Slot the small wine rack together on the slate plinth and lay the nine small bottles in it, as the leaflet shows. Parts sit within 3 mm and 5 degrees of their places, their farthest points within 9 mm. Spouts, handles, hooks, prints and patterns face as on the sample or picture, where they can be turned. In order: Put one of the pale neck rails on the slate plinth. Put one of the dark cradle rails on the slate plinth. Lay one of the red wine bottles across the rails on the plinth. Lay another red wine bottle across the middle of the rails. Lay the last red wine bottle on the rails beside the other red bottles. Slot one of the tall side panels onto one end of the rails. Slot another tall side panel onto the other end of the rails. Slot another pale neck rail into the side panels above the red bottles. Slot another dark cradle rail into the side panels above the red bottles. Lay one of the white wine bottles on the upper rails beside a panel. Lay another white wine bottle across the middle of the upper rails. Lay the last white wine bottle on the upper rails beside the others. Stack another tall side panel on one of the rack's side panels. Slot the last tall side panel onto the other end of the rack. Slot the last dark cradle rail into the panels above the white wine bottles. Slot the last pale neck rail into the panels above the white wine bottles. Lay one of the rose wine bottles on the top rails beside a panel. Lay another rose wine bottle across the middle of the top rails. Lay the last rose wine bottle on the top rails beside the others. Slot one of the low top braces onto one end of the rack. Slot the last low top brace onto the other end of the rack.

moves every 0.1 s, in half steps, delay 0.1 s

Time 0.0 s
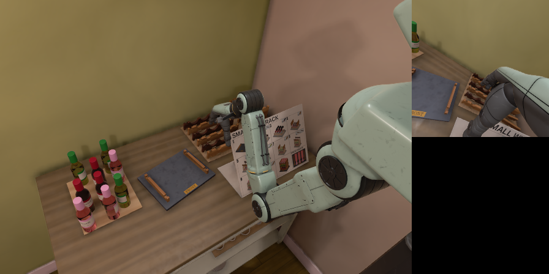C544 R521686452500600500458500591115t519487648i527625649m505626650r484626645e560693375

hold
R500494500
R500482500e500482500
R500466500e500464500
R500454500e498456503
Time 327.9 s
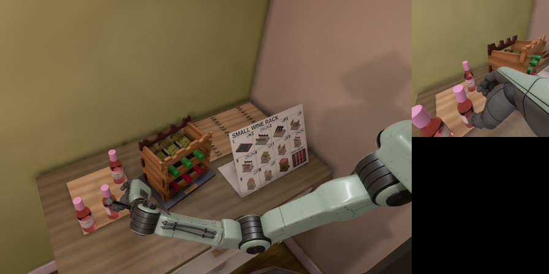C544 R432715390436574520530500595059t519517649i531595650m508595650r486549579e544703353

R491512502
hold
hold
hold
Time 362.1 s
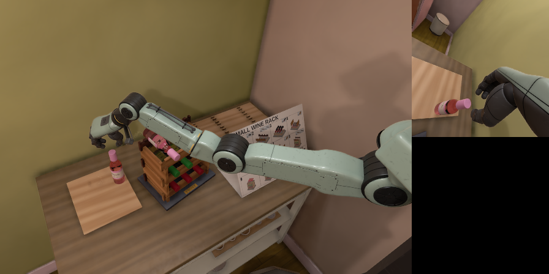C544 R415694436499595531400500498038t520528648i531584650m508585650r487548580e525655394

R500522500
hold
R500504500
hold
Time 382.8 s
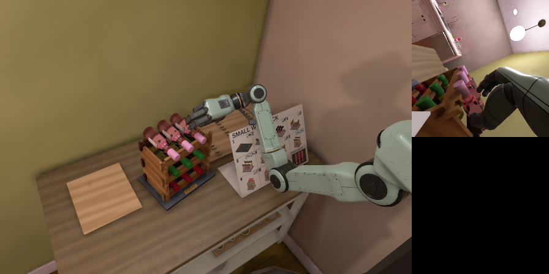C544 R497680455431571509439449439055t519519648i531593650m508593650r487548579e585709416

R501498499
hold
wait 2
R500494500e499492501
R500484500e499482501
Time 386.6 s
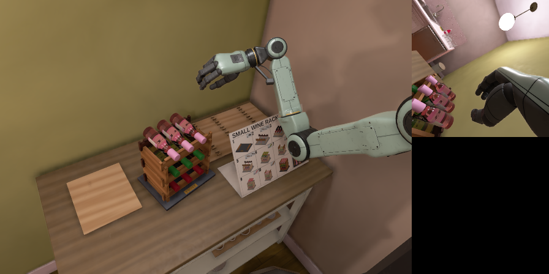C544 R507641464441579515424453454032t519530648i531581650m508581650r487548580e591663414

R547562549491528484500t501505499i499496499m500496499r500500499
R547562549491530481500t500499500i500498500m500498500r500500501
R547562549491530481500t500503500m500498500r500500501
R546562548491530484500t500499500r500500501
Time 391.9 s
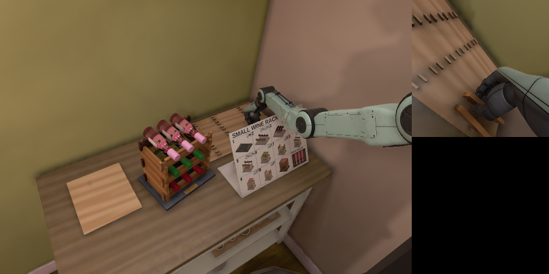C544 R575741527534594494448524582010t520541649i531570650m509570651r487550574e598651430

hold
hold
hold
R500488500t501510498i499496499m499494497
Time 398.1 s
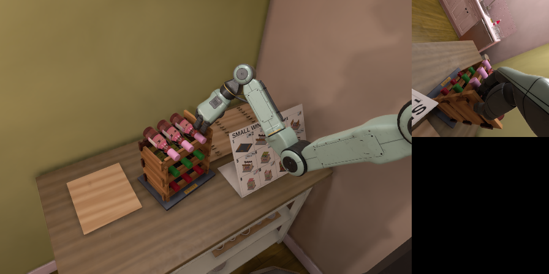C544 R506684455478593529428504431006t520544648i531569650m507568649r487551567e583667403

R503504500
R503504500
R501506501
hold
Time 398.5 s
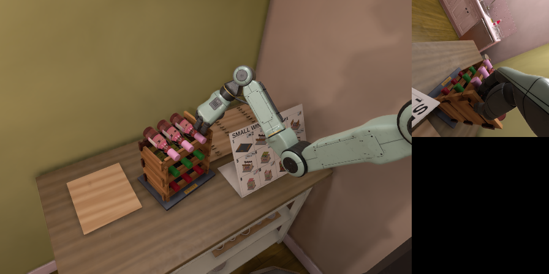C544 R506685455477593529428504430006t520544648i531569650m507568649r487551567e584667403

R500506500
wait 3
R499506499
R497506497t503517494i498490497m500490495
R497504497t501506498i499497499m500497498
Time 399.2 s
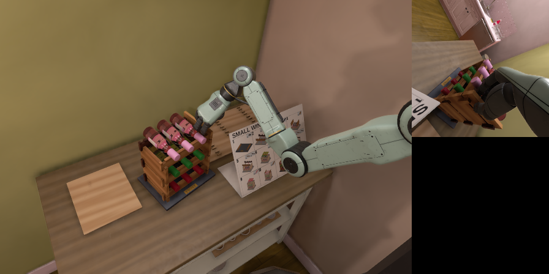C544 R506685455477593529428504430006t519543648i531569650m507568649r487551567e584667402

R499502499t501500500i500501500m500501500
Rt501500500
R500500500t501500500i500501500m500501500
Rt500500499i500501500m500502500
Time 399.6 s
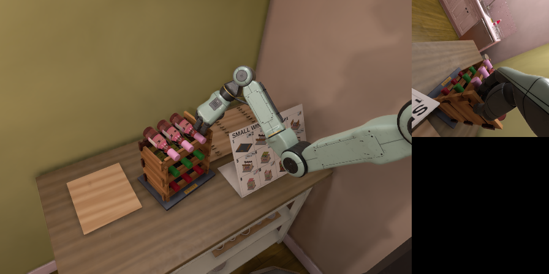C544 R506685455477593529428504431009t520541649i531570650m507569649r487551567e584667402

Rt500498500i500503500m500504500
Ri500503500
Rt500499500i500503500m500504501
R499498499m499504501
R499482499i501502500m499504501
R500466500t500499500i501503500m499506501
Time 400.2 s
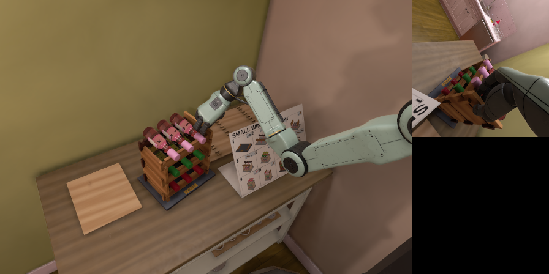C544 R506685455477593529428504431013t519539648i530573650m507571649r487551567e584667402

R507456507497508497500t500497500m501504500r500498505
R515456516493518495500i500501500m501502500r500499506
R523468528490526495500m502500500r500500508
R532484536489530494500r500499507
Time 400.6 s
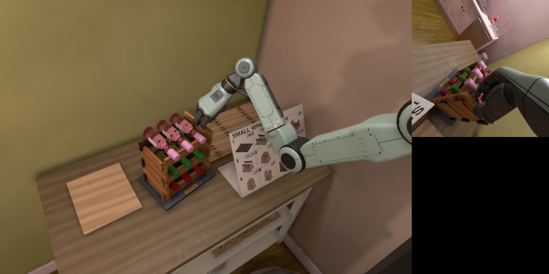C544 R507676457481594528424504435020t519537648i531576650m507577650r487550571e582665406

R536502540490532492500
R539514543490534492500r500498504
R542524543490534492500
R544530546492532491500
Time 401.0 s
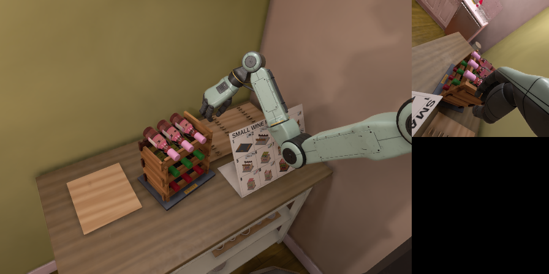C544 R515676465492597523410504456020t519537648i531576650m508576650r487549578e584664409

R544534546492532491500
R546538548492534491500
R548538548492534491500
R548538548492534491500
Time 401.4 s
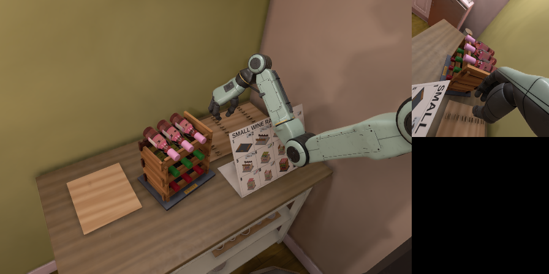C544 R526684475504599517402508480020t519537648i531576650m508576650r487548580e589665411

R550540547493534493500
R550540547493534493500
R550542547493534493500
R550540547493532493500
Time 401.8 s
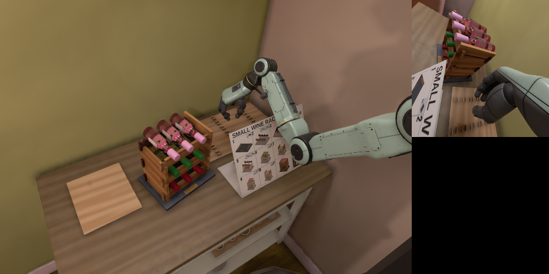C544 R538693486514599507401513506020t519537648i531576650m508576650r487548580e593665413

R550540547495532494500
R553542547496534493500
R554542545496534493500
R554540545496534493500
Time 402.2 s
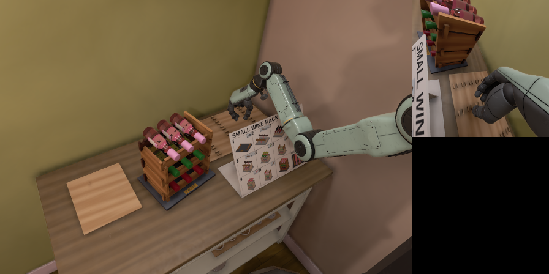C544 R550702496520598497407520530020t519537648i531576650m508576650r487548580e597664416

R554540545496534493500
R553542544496534493500
R553542544497536494500
R554540543497536494500
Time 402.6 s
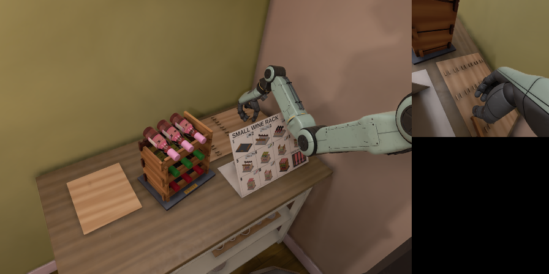C544 R562712505523596487419526552020t519537648i531576650m508576650r487548580e600661420

R555542540497534494500
R552542540500534494500
R549544537500534494500
R545544532499532496500
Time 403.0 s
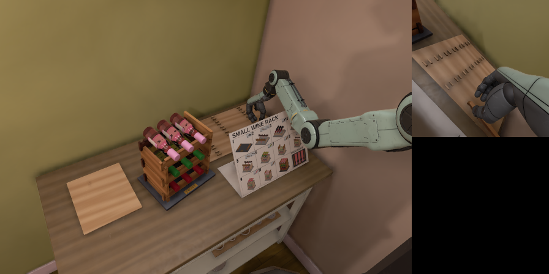C544 R574721514522595478438531572020t519537648i531576650m508576650r487548580e603658425

R536540525499528496500
R525536518502524496500
R512530511503514497500
R504524502501504499500
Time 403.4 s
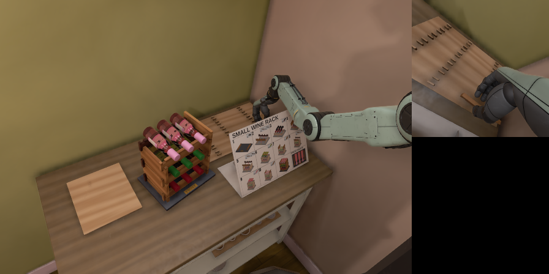C544 R583731520519594471456534583020t519537648i531576650m508576650r487548580e604654429

R500514500
hold
hold
hold
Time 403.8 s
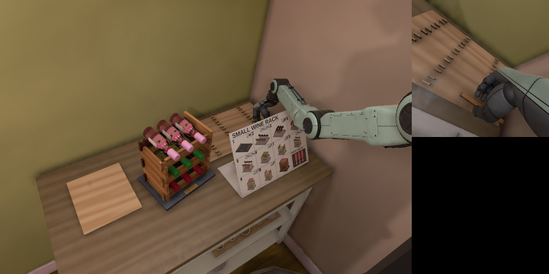C544 R583734520519594472458534584020t519537648i531576650m508576650r487548580e604653430

R497512500
R497522500501500501500
R499526501
R500528500
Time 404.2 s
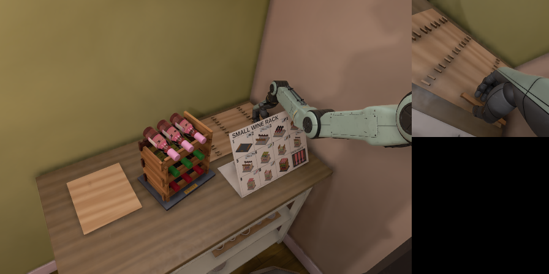C544 R583737520519594472458534584020t519537648i531576650m508576650r487548580e604652431

R500528500
R500524500
R500518500
R500514500
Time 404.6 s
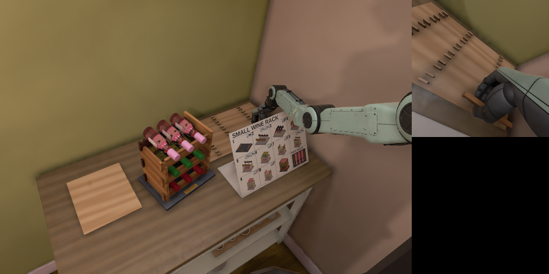C544 R583743520519594472458534584020t519537648i531576650m508576650r487548580e604649433

hold
hold
hold
Ri500499500m500498500
Rt500503500i500496500m500495500
